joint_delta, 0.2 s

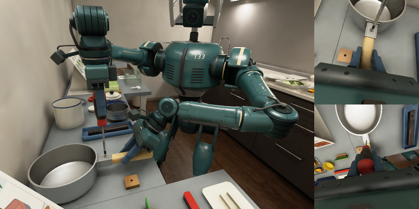R joints 102 11 -79 57 93 -108 -88, 557 -75 1082, -1 0 -100, -71 -71 1, 29. L joints 75 26 -85 103 -129 57 40, 519 -37 909, 49 -46 -74, -69 -72 0, 27. Torso joints 358. Base. Camera 859 244 1280, -82 -41 -40, -47 88 3

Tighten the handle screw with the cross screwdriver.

R503509500511504501208472 L502500501501502502500473 T498 B500500500
